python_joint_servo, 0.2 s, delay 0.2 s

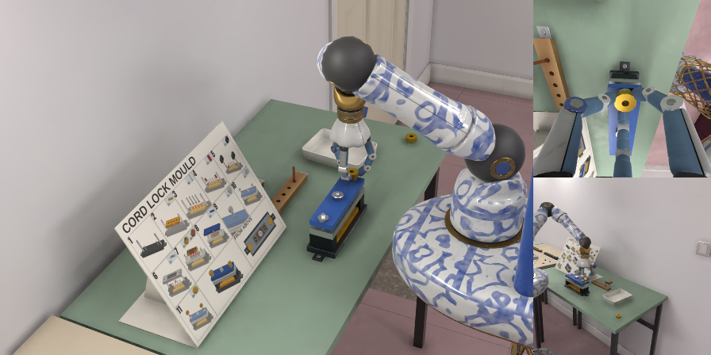R joints -32 52 -69 123 64 55 131, 413 -139 115, 0 0 -100, -90 44 0, 24, tips 0 -17 146, 23 11 147, -14 10 146. Torso joints 583. Base. Camera -193 1316 1209, 41 -71 -57, -88 -46 -5
arm.servo_j([-0.559, 0.909, -1.196, 2.147, 1.120, 0.958, 2.288])
arm.gripper.move(0.024)
arm.move_thumb(0.000, -0.017, 0.146)
arm.move_index(0.023, 0.011, 0.147)
arm.move_middle(-0.014, 0.010, 0.146)
torso.move(0.583)
base.move(0.000, 0.000, 0.000)

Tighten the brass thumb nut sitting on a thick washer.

arm.servo_j([-0.555, 0.907, -1.194, 2.146, 1.120, 0.956, 2.280])
arm.gripper.move(0.033)
arm.move_thumb(0.000, -0.024, 0.146)
arm.move_index(0.028, 0.013, 0.147)
arm.move_middle(-0.019, 0.014, 0.146)
